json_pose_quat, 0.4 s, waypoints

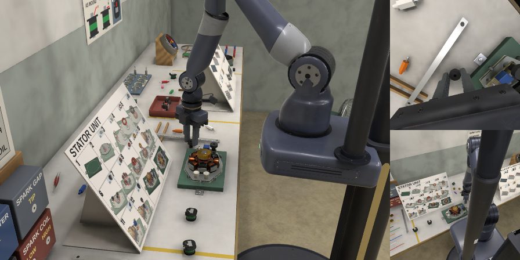R 419 -78 828, 0 0 -100, -87 50 0, 27. Base. Camera 148 1086 1483, 19 -87 -46, -97 -22 2
{"arm": {"position": [0.419, -0.078, 0.828], "rotation": [0.001, -0.500, 0.866, -0.002], "gripper": 0.027}, "base": [0.000, 0.000, 0.000]}

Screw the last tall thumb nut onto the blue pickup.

{"arm": {"position": [0.419, -0.079, 0.840], "rotation": [0.000, -0.533, 0.846, -0.002], "gripper": 0.019}}
